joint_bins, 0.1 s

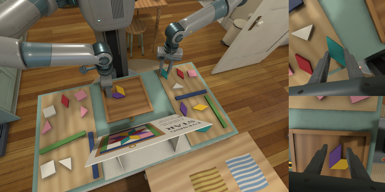R joints 97 29 -106 122 -92 79 9, 481 -107 70, 0 -6 -100, -99 11 -1, 50. L joints 106 49 -119 135 84 -71 63, 432 236 67, 0 0 -100, -36 -93 0, 36. Torso joints 708. Base. Camera 903 -82 701, -47 20 -86, 31 95 5

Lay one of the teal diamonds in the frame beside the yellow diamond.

129 138 127 133 126 128 137 100 126 118 131 127 127 129 131 1 128 128 128 128
